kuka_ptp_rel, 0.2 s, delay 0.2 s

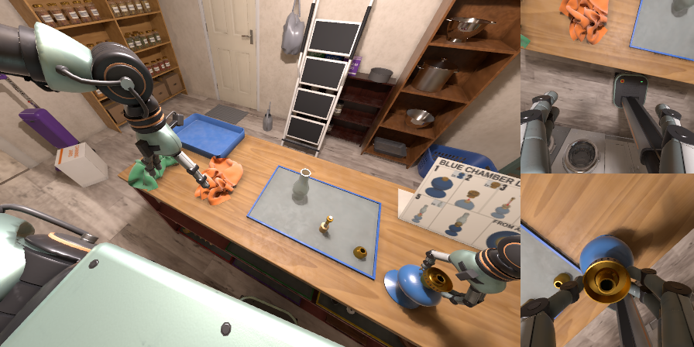R joints -8 67 119 65 -94 170, 378 -418 174, 0 0 -100, -80 -59 1, 52, tips 0 -36 145, 12 33 146, -12 32 146. L joints 8 135 138 -51 64 -55, 322 312 405, 0 0 -100, 0 -100 0, 126, tips 0 75 145, 12 -74 147, -12 -74 147. Torso joints 800. Base. Camera 125 26 738, 62 22 -76, 33 -94 0

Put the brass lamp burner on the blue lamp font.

R: PTP_REL {A1 -1.12, A2 1.82, A3 0.33, A4 1.13, A5 2.08, A6 -5.49}
R: GRIP(55.3)
R: SET_thumb({thumb_x 0.0, thumb_y -8.3, thumb_z 1.0})
R: SET_index({index_x 0.0, index_y 6.7, index_z 1.1})
R: SET_middle({middle_x 0.0, middle_y 6.8, middle_z 1.2})
L: PTP_REL {A1 0.02, A2 -0.11, A3 0.02, A4 -0.09, A5 0.06, A6 0.06}
